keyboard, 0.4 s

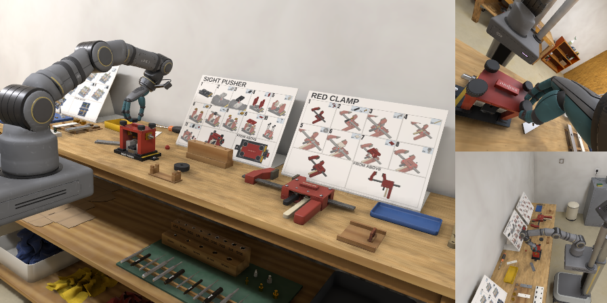R -309 303 1357, 1 100 0, -83 0 -56, 20, tips 12 23 105, 20 56 105, 6 56 106. Base. Camera 422, 2 28 96, 100 -7 0

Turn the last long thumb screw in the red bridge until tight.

> w1 e23 x17 thumb 2 13 -5 index -1 -4 -2 middle -1 -4 -3
